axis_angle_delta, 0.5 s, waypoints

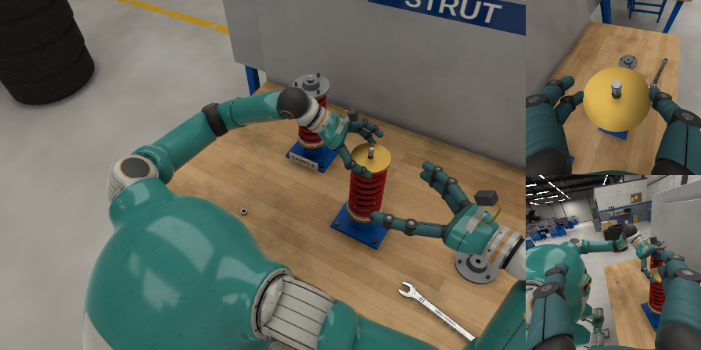R 318 -295 486, 11 99 -7, 99 -12 -12, 126, tips 0 -75 146, 12 74 147, -12 74 147. L 512 -130 304, 34 -71 -62, -93 -37 -8, 95, tips 0 58 145, 12 -62 146, -12 -47 146. Base. Camera -118 -428 1076, 43 47 -77, 63 -76 -12

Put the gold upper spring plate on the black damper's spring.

right position: 0.0 0.0 0.0
left position: 0.0 0.0 -0.9; gripper: 8.1; thumb: 0.0 -2.2 0.1; index: 0.0 0.0 0.0; middle: 0.0 2.8 -0.4
